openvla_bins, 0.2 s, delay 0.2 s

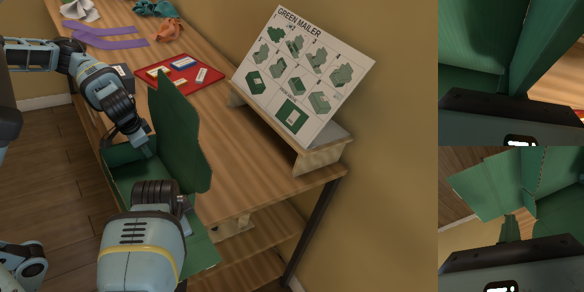R -88 170 773, 8 38 92, -46 -80 37, 0. L -221 18 1059, 21 59 78, -52 -61 60, 9. Base. Camera 747, 12 -75 -65

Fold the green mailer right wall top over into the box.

144 158 124 139 124 134 0 128 128 128 128 128 128 0 128 128 128
